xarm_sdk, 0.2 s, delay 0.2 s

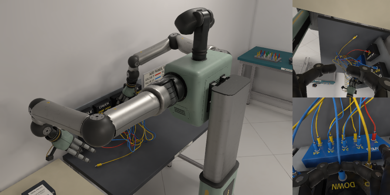R 584 -62 220, 23 3 -97, 3 100 4, 0, tips 0 -10 129, 23 79 145, 0 6 131, -23 78 145. L 342 500 331, 9 -55 -83, 99 15 0, 17, tips 0 18 128, 23 -100 131, 0 -16 131, -23 -100 131. Base. Camera -516 976 1077, 59 -65 -47, -75 -66 -2
right.set_servo_cartesian([584.3, -62.1, 220.0, 177.8, 13.1, 177.5])
right.set_gripper_position(0)
right.move_thumb(0.0, -10.3, 129.0)
right.move_index(23.0, 78.8, 144.6)
right.move_middle(0.0, 5.9, 131.2)
right.move_ring(-23.0, 77.7, 144.8)
left.set_servo_cartesian([342.1, 499.6, 331.1, 179.9, 34.1, 98.8])
left.set_gripper_position(114)
left.move_thumb(0.0, 18.1, 128.4)
left.move_index(23.0, -100.3, 131.3)
left.move_middle(0.0, -16.5, 130.6)
left.move_ring(-23.0, -100.3, 131.3)
base.move(0.0, 0.0, 0.0)

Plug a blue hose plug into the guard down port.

right.set_servo_cartesian([590.3, -63.2, 221.8, 177.8, 13.8, 177.0])
right.move_thumb(0.0, -1.1, 123.6)
right.move_index(23.0, 77.4, 145.1)
right.move_middle(0.0, -9.9, 120.6)
right.move_ring(-23.0, 78.1, 145.0)
left.set_servo_cartesian([344.9, 499.5, 330.2, 180.1, 34.1, 98.9])
left.set_gripper_position(115)
left.move_thumb(0.0, 18.2, 128.5)
left.move_index(23.0, -103.6, 128.0)
left.move_middle(0.0, -17.0, 130.3)
left.move_ring(-23.0, -103.6, 128.0)
base.move(0.2, 0.0, 0.0)
